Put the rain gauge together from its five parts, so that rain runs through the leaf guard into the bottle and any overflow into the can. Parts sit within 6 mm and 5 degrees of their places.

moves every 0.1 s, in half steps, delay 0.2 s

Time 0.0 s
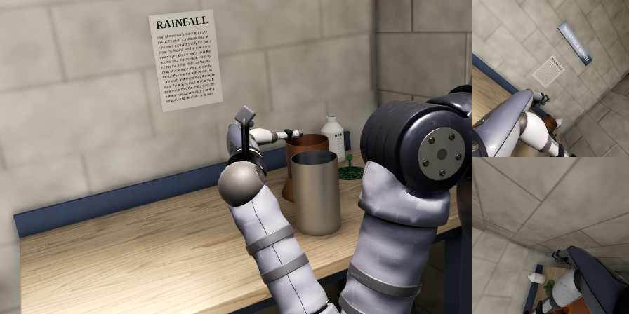C517 R645550532431507572569532564096t515488623i521606624m504606625r487607622l472604602e712595456 L510552472569500572571517432096t515512623i521394624m504394625r487393622l472396602e526622384

hold
B504500503
B513500510
B526500519
B538501528
R495504509 L495504507 B549502536
R495502505 B557502542
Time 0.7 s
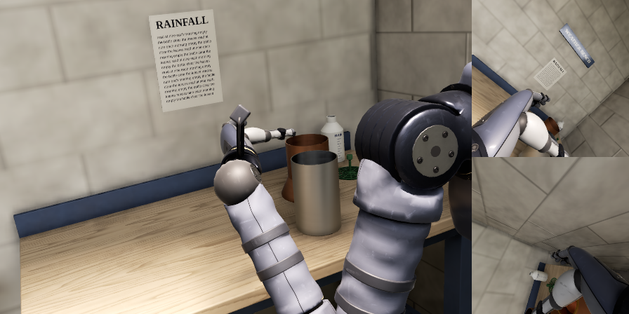C517 R639549539428507569567532567096t515488623i521606624m504606625r487607622l472604602e708595464 L506552475566500575574517435096t515512623i521394624m504394625r487393622l472396602e525622387

B562502544
L500500500 B564503546
B563503547
B559502542
L499500497 B553502537
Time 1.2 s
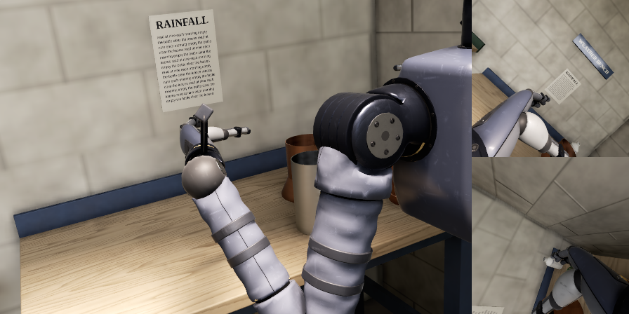C517 R603550573418507556555532577096t515488623i521606624m504606625r487607622l472604602e686595507 L482552487553500585583517447096t515512623i521394624m504394625r487393622l472396602e516622402

B544502532
B532501524
B519501512
R507496494 L506496496
hold
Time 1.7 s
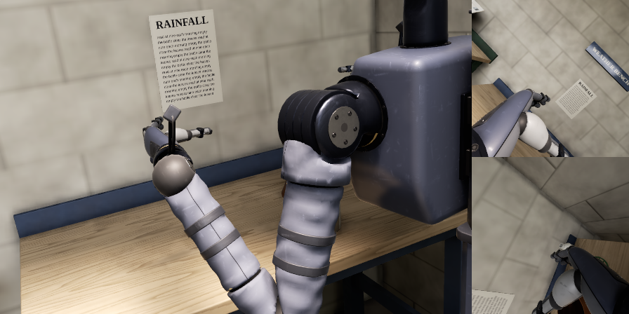C517 R573550594412507546546532583096t515488623i521606624m504606625r487607622l472604602e661595541 L464553495543500590589516457096t515512623i521394624m504394625r487393622l472396602e507622414

R504498495 L504498497
hold
hold
hold
hold
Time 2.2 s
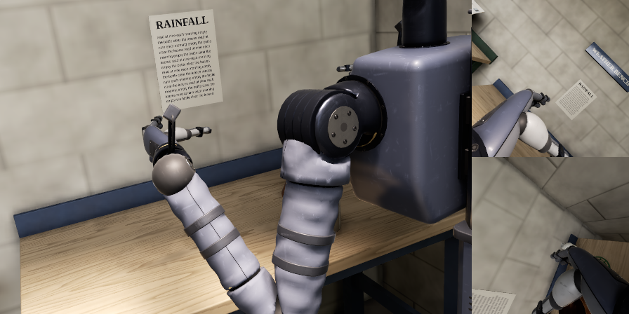C517 R573550594412507546546532583096t515488623i521606624m504606625r487607622l472604602e660595543 L464552495543500590589517458096t515512623i521394624m504394625r487393622l472396602e507622416

hold
hold
B500500500
hold
Li501500500r500513502l500503502
Li502500500m501500500r501546492l502524507
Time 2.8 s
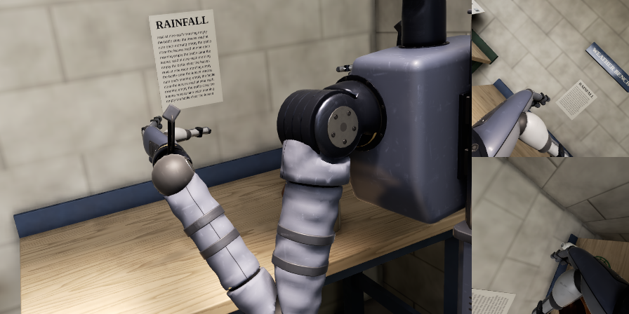C517 R573550594411507546546532583096t515488623i521606624m504606625r487607622l472604602e660595543 L464552494543500590589517458096t515512623i521394624m504394625r487393622l472396602e507622415

Li502500500m502500500r502561468l506556494
Lr502548450l507560465
Lr502520459l504536454
Ll501507468
Ll500499487
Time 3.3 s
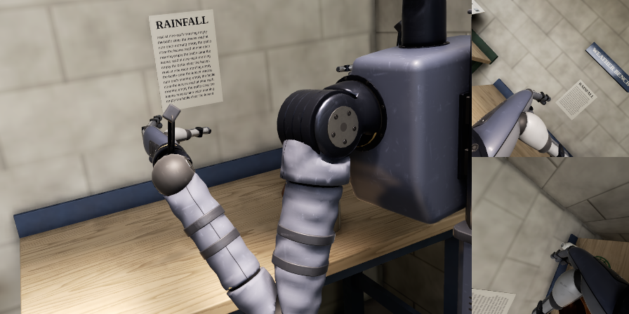C517 R573550594411507546546532583096t515488623i521606624m504606625r487607622l472604602e660595543 L464552494543500590589517458096t515512623i523394624m506394625r490460581l479460583e507622415

Lt500499501i500503501m500502500r500499495l501499495
L509504504499502502500t500490501i500513501m500510500
L521508508499506506500t500488501i500514501m500512500
L535514515498512513500t500485501i501511500m500512500
L548520521498518517500t500487500i501510500m500512500r500500499
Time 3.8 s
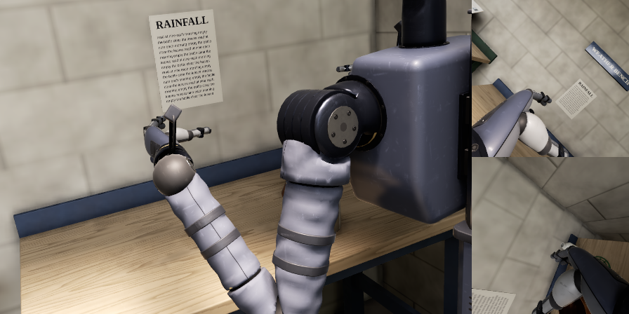C517 R573550594411507546546532583096t515488623i521606624m504606625r487607622l472604602e660595543 L465553495544501590588517457089t515506624i523404626m506400625r490460567l479461560e507622415

L556524527499522521500t500487500i500511500m500512500
L558524528497526525500t500487500i500511500m500512500
L556522527496526527500t500488500i500511500m500512500
L555522524496526527500t500490500i500511500m501512500e491500505
L553522523498528528500t500493500i500506500m501505500
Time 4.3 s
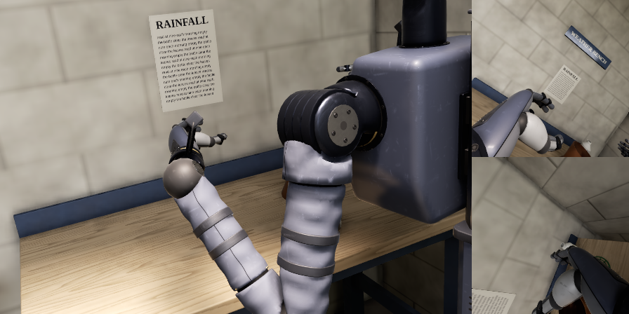C517 R573550594411507546546532583096t515488623i521606624m504606625r487607622l472604602e660595543 L479559501559512580574532441050t515485624i524421626m506420625r490460566l479461560e510622414

L550520524499528526500t500498500i500504500m500505500
L550520524496526527500m500501500
L550520524496526527500t500494499i499505499m500505499r500500499l500500499
L549520523496526527500t500499500i500501500m500501500r500500499
L549520523497526525500t500499500i500499500r500499500
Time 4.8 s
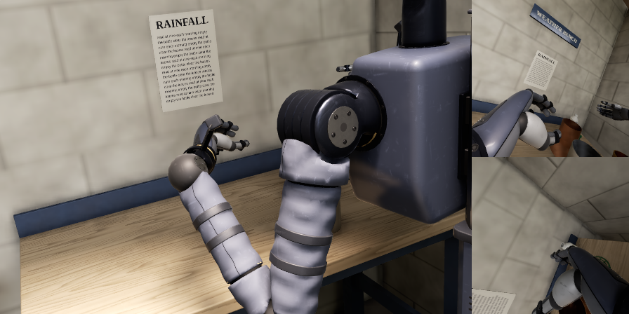C517 R573550594411507546546532583096t515488623i521606624m504606625r487607622l472604602e660595543 L494565507571531563548545425033t515478624i524431626m506429625r490460566l479461560e506622416

L550518524497526525500r500500501e472494526
L552518525498526528500l500500501
L554520526498526528500
L555522524496526527500
L557522525497526525500
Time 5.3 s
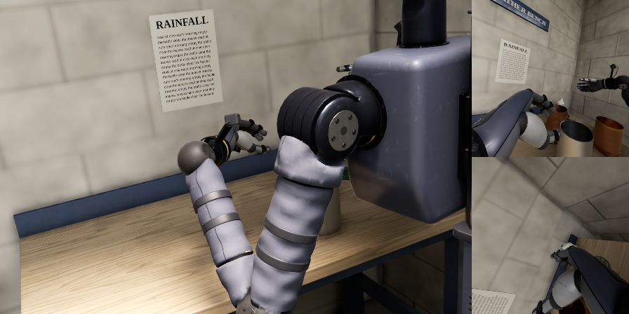C517 R573550594412507546546532583096t515488623i521606624m504606625r487607622l472604602e660595543 L508572513574550544516551415030t515475624i524431626m506430625r490460566l479461560e497620421

L560522527497526525500
L562522528497524525500e482492551
L559522526498522523500e491494551
L550518522498516517500
L537514515499512511500
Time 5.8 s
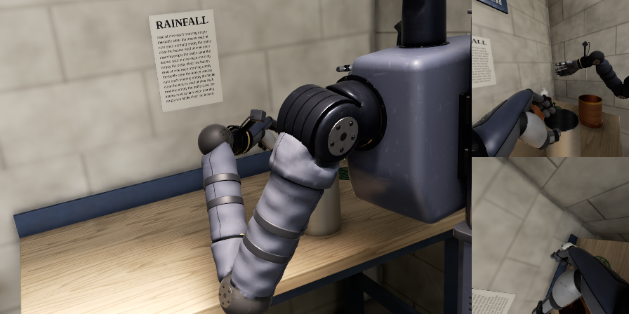C517 R573550594412507546546532583096t515488623i521606624m504606625r487607622l472604602e660595543 L523578519569568525483548414030t515475624i524431626m506430625r490460567l479461560e490617432

L521506508499506506500
L507502503501502503500
hold
hold
L498512499
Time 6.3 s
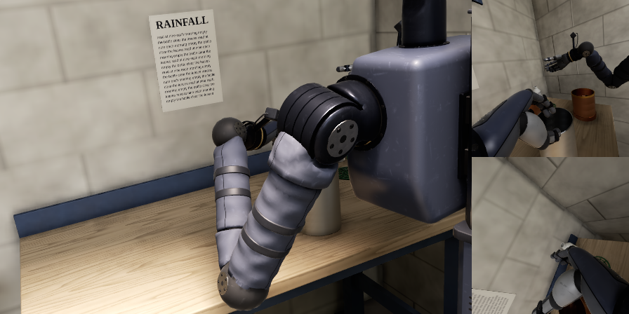C517 R573550594411507546546532583096t515488623i521606624m504606625r487607622l472604602e660595543 L530581522565574519473546415030t515475624i524431626m506430625r490460567l479461560e489616439

L497528501
L497540501
L498544499
L500542500
L500532500
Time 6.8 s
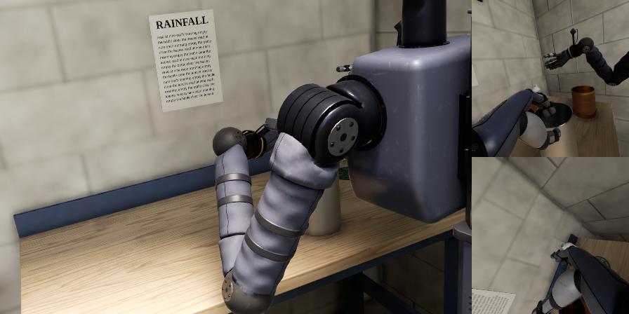C517 R573550594411507546546532583096t515488623i521606624m504606625r487607622l472604602e660595543 L530588522565574520473546415030t515475624i524431626m506430625r490460567l479461560e491617436

L500518500
hold
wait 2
Lt500495500i500505500m500505500
hold
Li500506500m500505500
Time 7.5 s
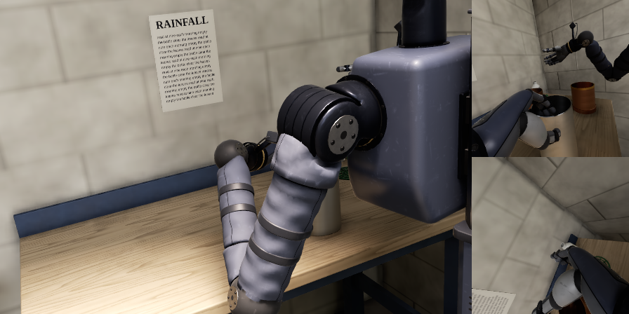C517 R573550594411507546546532583096t515488623i521606624m504606625r487607622l472604602e660595543 L530593522565573520473546415030t515475624i524431626m506430625r490460567l479461560e494619431

Lt500496500i500506500m500505500
Lt500496500i500506500m500505500
Lt500496500i500506500m500505500
Lt500496500i500506500m500505500
Lt500496500i500506500m500505500
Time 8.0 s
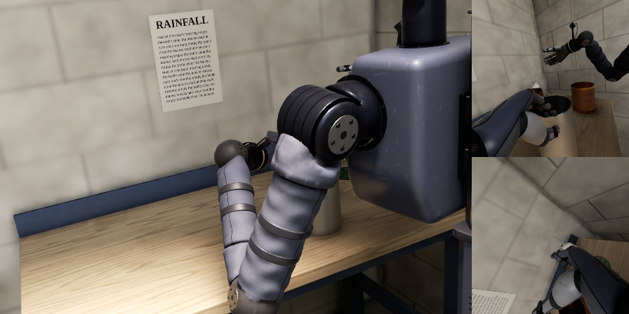C517 R573550594411507546546532583096t515488623i521606624m504606625r487607622l472604602e660595543 L530593522565574520473546415015t515469624i524440626m506439625r490460567l479461560e494619431

Lt500496500i500506500m500506500
Lt500496500i500501499m500506500
Lt500495500
Lt500491497i498508497m500504497r500500499l500500499
Lt502476489i496517494m499511492r500500497l500500497
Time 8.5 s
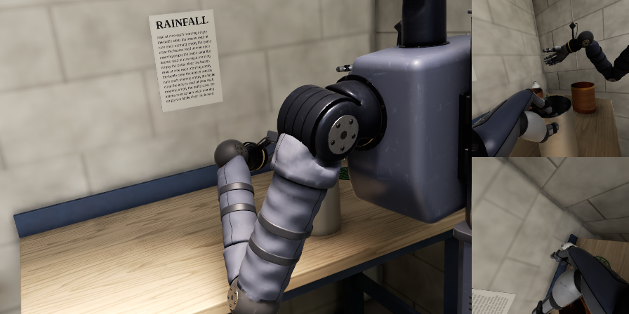C517 R573550594411507546546532583096t515488623i521606624m504606625r487607622l472604602e660595543 L530593522565574520473546415003t515463625i524446626m506447626r490460567l479461560e494619431

Lt505463478i494524489m498519487l501500497
Lt506460475i493524488m497519487r500500497
Li493525488m497519488r500500497l501499497
Li493525487r500500497
Lr500500497l500500498
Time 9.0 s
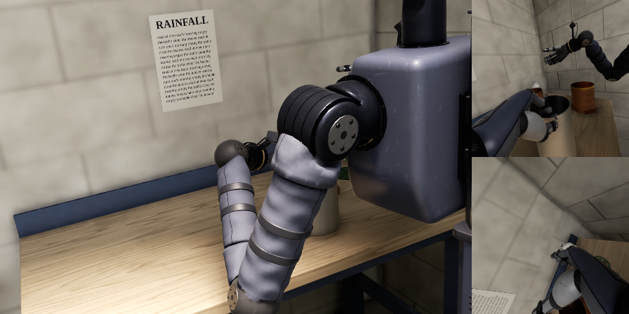C517 R573550594411507546546532583096t515488623i521606624m504606625r487607622l472604602e660595543 L530593522565574519473546415000t516460623i524447626m506449624r490460564l479461557e494619431

L500492500500498500500r500500497l500500498
L500480500
L500462500r500499497l500499498e492496525
L499444502500498500500
L500430504501496498500
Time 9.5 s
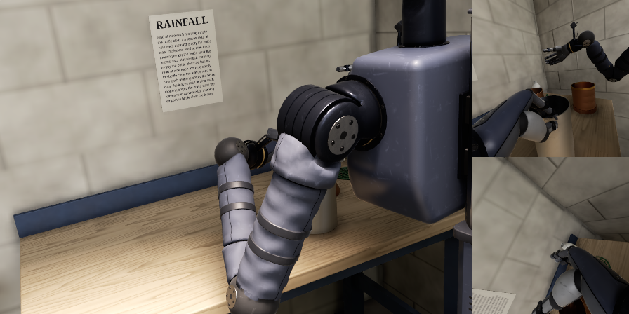C517 R573550594411507546546532583096t515488623i521606624m504606625r487607622l472604602e660595543 L530592522564574519474545415000t516460623i524448626m506450624r490460559l479460553e493618432

L501428507501496498500r499499499l500499499
L501438507500496500500
L502456505
L500472504503498499500m498517489r500498499
hold
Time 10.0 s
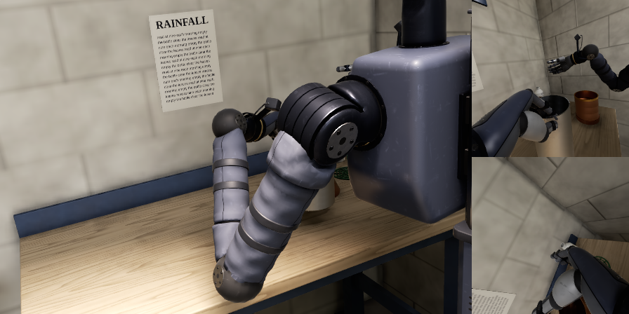C517 R573550594411507546546532583096t515488623i521606624m504606625r487607622l472604602e660595543 L530576524564574521476544414000t516460623i524448626m506450624r490459557l478458551e486614444

L500496500
hold
hold
L500484500
L500466500500498500500e490486531
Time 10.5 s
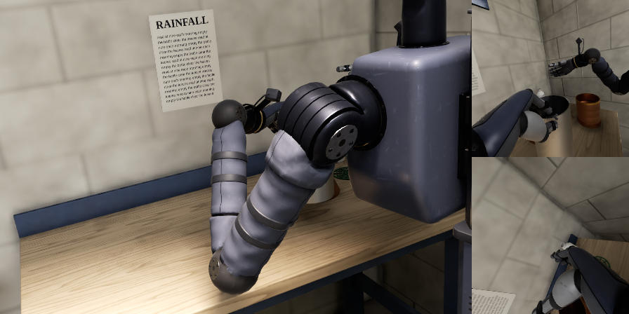C517 R573550594411507546546532583096t515488623i521606624m504606625r487607622l472604602e660595543 L530572524564574522477545414000t516460623i524448626m506450624r490457556l478458551e485612447

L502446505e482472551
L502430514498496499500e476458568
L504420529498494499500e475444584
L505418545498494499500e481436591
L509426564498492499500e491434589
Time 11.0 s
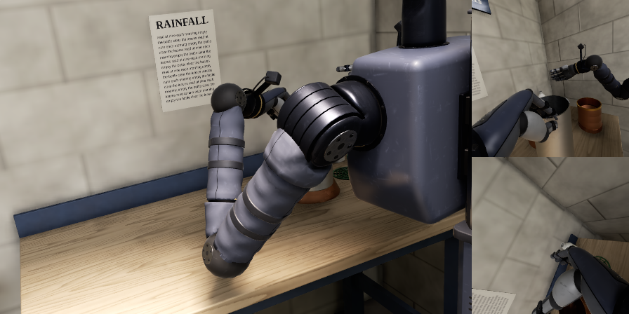C517 R573550594411507546546532583096t515488623i521606624m504606625r487607622l472604602e660595543 L530562526563574522479544413000t516460623i524448626m506450624r490457556l478458551e481607457

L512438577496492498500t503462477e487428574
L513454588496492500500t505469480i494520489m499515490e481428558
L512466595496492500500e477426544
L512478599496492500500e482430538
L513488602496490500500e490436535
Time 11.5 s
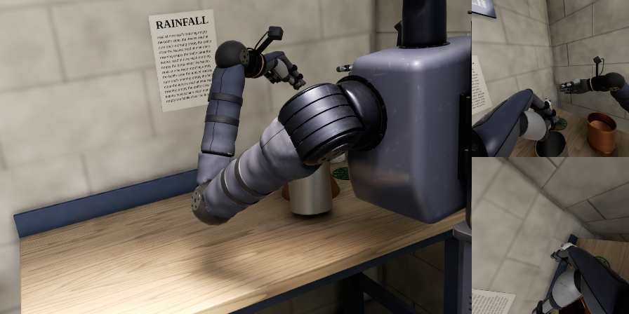C517 R573550594412507546546532583096t515488623i521606624m504606625r487607622l472604602e660595543 L532544544562575523484540410000t515452620i524451625m505453622r490457556l478458551e477588478

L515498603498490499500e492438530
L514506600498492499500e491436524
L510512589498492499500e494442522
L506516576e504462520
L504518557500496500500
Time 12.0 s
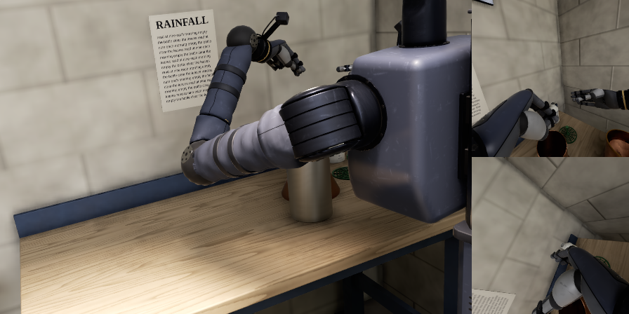C517 R573550594412507546546532583096t515488623i521606624m504606625r487607622l472604602e660595542 L537541570561576524490537407000t515452620i523451625m505453622r490457556l478458551e474570487

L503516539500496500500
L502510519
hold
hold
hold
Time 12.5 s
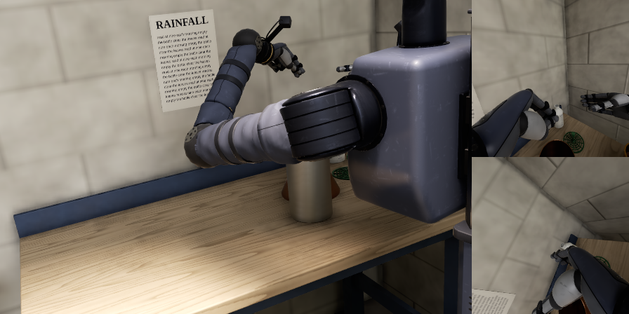C517 R573550594411507546546532583096t515488623i521606624m504606625r487607622l472604602e660595543 L538544584560576525493536407000t515452620i523451625m505453622r490457556l478458551e476564492

hold
hold
L499510488t505473484i495517491m499512492r500500501
L496522476t502492495i499503497m500499498r500502503l501501503
L493536459503500499500t500515503i500486501m501483502r500501505l501502507
L489546444504498500500t499524504i501484501m500483502r500501505l500502505
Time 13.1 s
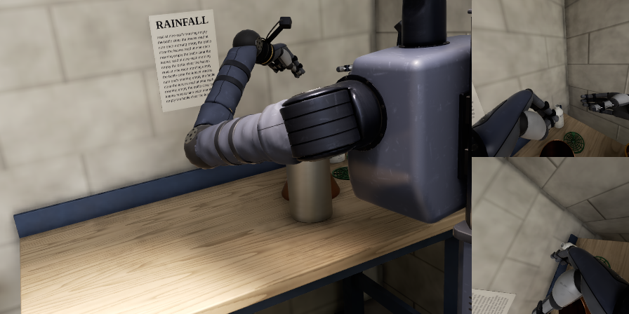C517 R573550594411507546546532583096t515488623i521606624m504606625r487607622l472604602e660595543 L538545583560576525494536407000t515452620i524451625m505453623r490457556l478458551e476565491

L488556432504498500500i501486501m501482503
L488562423504500500500i500492500r500500502l500500502
L487566421505500498500r500500502
L487568421505498498500r500500502
L487568421504498500500r500500502l501500501
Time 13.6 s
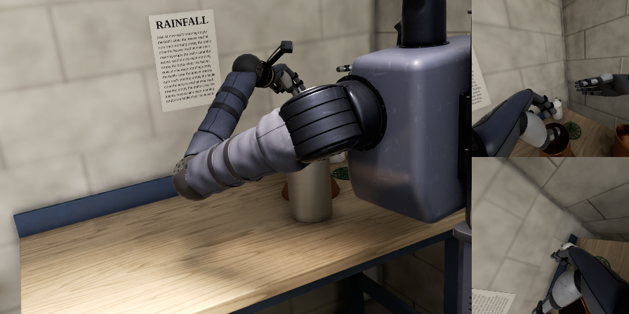C517 R573550594411507546546532583096t515488623i521606624m504606625r487607622l472604602e660595543 L535558568559575529495539408027t515474624i525433626m506432625r490459562l478461557e469578477

L489566421504500500500
L490560429504500500500r500501501
L491550440503500499500r500501501
L492538456503500499500
L496526471r500500501
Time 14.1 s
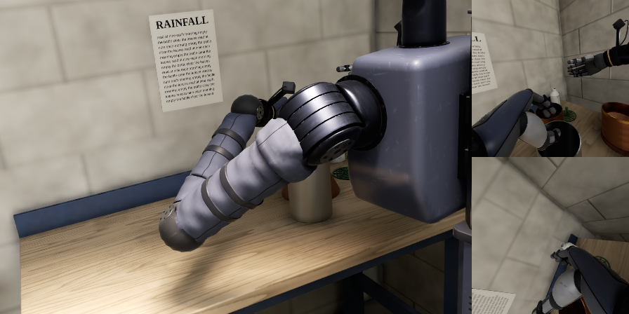C517 R573550594411507546545532583096t515488623i521606624m504606625r487607622l472604602e660595542 L532575547559573534497544410030t515476624i524431626m507431625r490459565l479461559e464592451

L499514484
hold
hold
hold
L500514500
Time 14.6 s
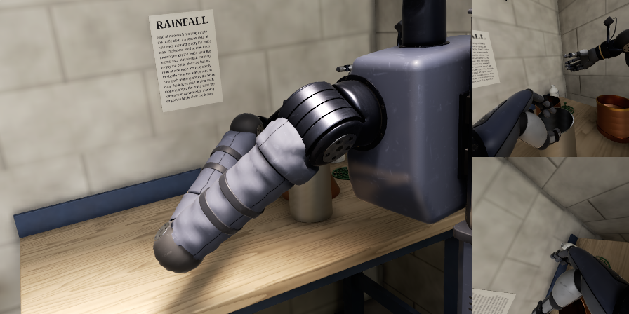C517 R573550594411507546546532583096t515488623i521606624m504606625r487607622l472604602e660595543 L531581540560572535497545411030t515476624i524431626m507431625r490460566l479461559e463594441

L500528500
L500542500
L500546500
L498542499
L498534499
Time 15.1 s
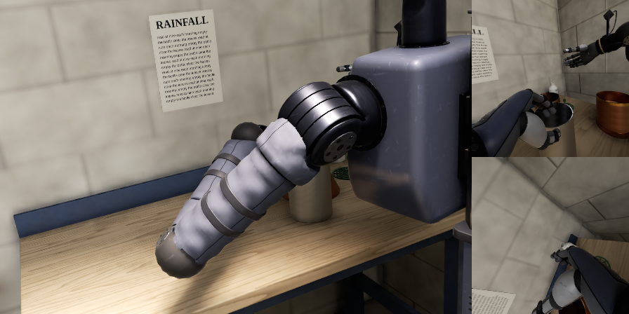C517 R573550594411507546546532583096t515488623i521606624m504606625r487607622l472604602e660595543 L531588540560572535497545411030t515476624i524431626m507431625r490460566l479461559e464596439

L500518500
L500506500
L500500500
hold
Lt500496500i500505500m500504500
Lt500495500i500506500m500505500
Lt500495500i500506500m500505500
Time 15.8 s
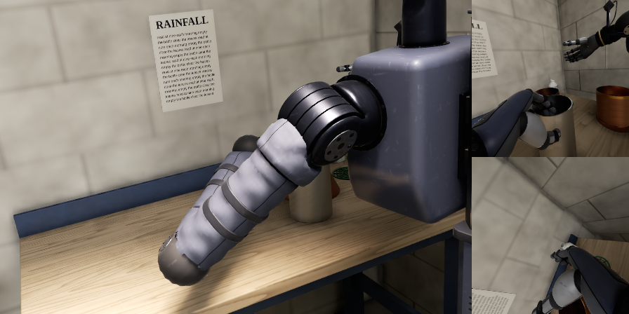C517 R573550594411507546546532583096t515488623i521606624m504606625r487607622l472604602e660595543 L531594540560572535497545411030t515476624i524431626m507431625r490460566l479461559e465598435

Lt500495500i500507500m500505500
Lt500496500i500506500m500505500
Lt500496500i499507500m500505500
Lt500496500i499507500m500505500
Lt500496500i500507499m500505500
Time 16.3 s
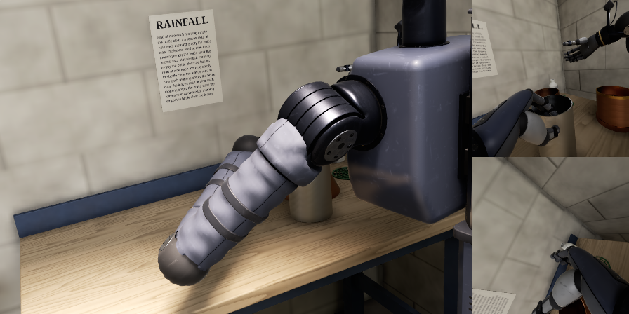C517 R573550594411507546546532583096t515488623i521606624m504606625r487607622l472604602e660595543 L531594540560572535497545411014t515469624i524441626m507438625r490460566l479461559e465598435

Lt500495500i500502499m500505500
Lt500497500m500506500
Lt500493498i498506498m500503498
Lt502477490i496516494m499510493r500500498l500500498
Lt505463479i494523489m498517488r500500497
